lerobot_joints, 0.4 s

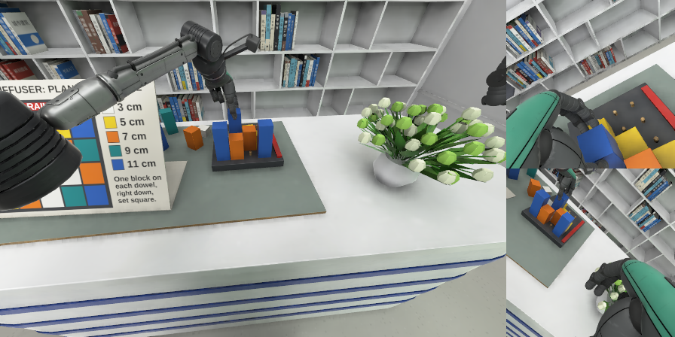R joints 120 71 -37 128 106 -111 48, 370 -231 334, -1 -1 -100, 98 21 -1, 63, tips 15 8 125, 24 86 126, 6 85 125, -10 40 66, -21 39 59. L joints 113 13 -79 49 67 -67 48, 786 59 146, 1 -20 -98, -99 -12 2, 39, tips 14 -18 124, 24 -73 126, 6 -73 126, -10 -43 56, -22 -42 51. Torso joints 94. Base. Head 0 22. Camera 245 0 387, 75 0 -66, 0 -100 0
{"right_j1.pos": 120.3, "right_j2.pos": 70.6, "right_j3.pos": -37.1, "right_j4.pos": 128.2, "right_j5.pos": 105.7, "right_j6.pos": -111.5, "right_j7.pos": 48.0, "right_grip.pos": 65, "right_thumb_x.pos": 15.0, "right_thumb_y.pos": 7.8, "right_thumb_z.pos": 124.7, "right_index_x.pos": 23.6, "right_index_y.pos": 85.7, "right_index_z.pos": 125.6, "right_middle_x.pos": 6.0, "right_middle_y.pos": 85.3, "right_middle_z.pos": 125.3, "right_ring_x.pos": -10.1, "right_ring_y.pos": 39.8, "right_ring_z.pos": 65.9, "right_little_x.pos": -21.5, "right_little_y.pos": 39.3, "right_little_z.pos": 59.5, "left_j1.pos": 113.3, "left_j2.pos": 13.5, "left_j3.pos": -78.5, "left_j4.pos": 48.6, "left_j5.pos": 67.0, "left_j6.pos": -67.5, "left_j7.pos": 47.7, "left_grip.pos": 41, "left_thumb_x.pos": 14.4, "left_thumb_y.pos": -18.2, "left_thumb_z.pos": 124.3, "left_index_x.pos": 24.0, "left_index_y.pos": -72.6, "left_index_z.pos": 125.7, "left_middle_x.pos": 5.7, "left_middle_y.pos": -72.5, "left_middle_z.pos": 125.6, "left_ring_x.pos": -10.4, "left_ring_y.pos": -42.6, "left_ring_z.pos": 56.0, "left_little_x.pos": -21.9, "left_little_y.pos": -41.9, "left_little_z.pos": 51.0, "t1.pos": 94.4, "forward.pos": 0.0, "left.pos": 0.0, "turn_left.pos": 0.0, "pan.pos": 0.0, "tilt.pos": 21.5}

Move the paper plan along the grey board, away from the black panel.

{"right_j1.pos": 120.3, "right_j2.pos": 70.6, "right_j3.pos": -37.1, "right_j4.pos": 128.2, "right_j5.pos": 105.7, "right_j6.pos": -111.4, "right_j7.pos": 47.9, "right_grip.pos": 66, "right_thumb_x.pos": 15.0, "right_thumb_y.pos": 7.6, "right_thumb_z.pos": 124.7, "right_index_x.pos": 23.7, "right_index_y.pos": 85.3, "right_index_z.pos": 125.5, "right_middle_x.pos": 6.0, "right_middle_y.pos": 85.5, "right_middle_z.pos": 125.3, "right_ring_x.pos": -10.2, "right_ring_y.pos": 40.2, "right_ring_z.pos": 65.0, "right_little_x.pos": -20.8, "right_little_y.pos": 39.3, "right_little_z.pos": 58.9, "left_j1.pos": 114.2, "left_j2.pos": 12.9, "left_j3.pos": -78.0, "left_j4.pos": 47.6, "left_j5.pos": 67.3, "left_j6.pos": -68.4, "left_j7.pos": 47.0, "left_grip.pos": 65, "left_thumb_x.pos": 15.4, "left_thumb_y.pos": -7.8, "left_thumb_z.pos": 124.3, "left_index_x.pos": 24.0, "left_index_y.pos": -85.3, "left_index_z.pos": 125.7, "left_middle_x.pos": 5.6, "left_middle_y.pos": -85.3, "left_middle_z.pos": 125.5, "left_ring_x.pos": -10.4, "left_ring_y.pos": -41.6, "left_ring_z.pos": 60.0, "left_little_x.pos": -21.0, "left_little_y.pos": -39.7, "left_little_z.pos": 57.2, "t1.pos": 94.4, "forward.pos": 0.0, "left.pos": -0.1, "turn_left.pos": 0.0, "pan.pos": 0.0, "tilt.pos": 21.5}
